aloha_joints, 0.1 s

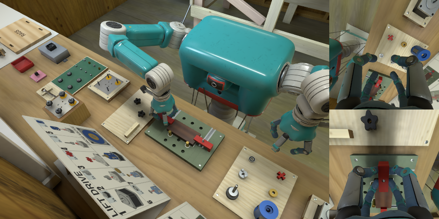R joints 117 47 -80 104 113 -87 -54, 420 -76 56, -1 0 -100, -71 70 0, 29, tips 0 -23 122, 20 0 122, 0 19 122, -23 0 122. L joints 153 90 -111 115 -51 98 121, 358 315 177, 0 0 -100, 34 94 0, 46, tips 0 29 123, 29 0 123, 0 -30 123, -29 0 123. Torso joints 231. Base. Camera 768 258 735, -44 -42 -79, -61 79 -7
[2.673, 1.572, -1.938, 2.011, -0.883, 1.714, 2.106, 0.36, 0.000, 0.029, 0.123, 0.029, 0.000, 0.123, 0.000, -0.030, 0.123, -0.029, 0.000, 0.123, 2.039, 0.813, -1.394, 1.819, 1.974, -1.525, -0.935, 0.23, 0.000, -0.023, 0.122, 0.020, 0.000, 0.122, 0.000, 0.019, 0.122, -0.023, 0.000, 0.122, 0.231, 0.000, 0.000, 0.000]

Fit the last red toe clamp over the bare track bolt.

[2.673, 1.572, -1.938, 2.011, -0.883, 1.714, 2.106, 0.37, 0.000, 0.030, 0.123, 0.030, 0.000, 0.123, 0.000, -0.030, 0.123, -0.030, 0.000, 0.123, 2.022, 0.810, -1.401, 1.833, 1.956, -1.510, -0.926, 0.11, 0.000, -0.011, 0.117, 0.004, -0.002, 0.115, -0.001, 0.003, 0.114, -0.006, -0.002, 0.114, 0.231, 0.000, 0.000, 0.001]
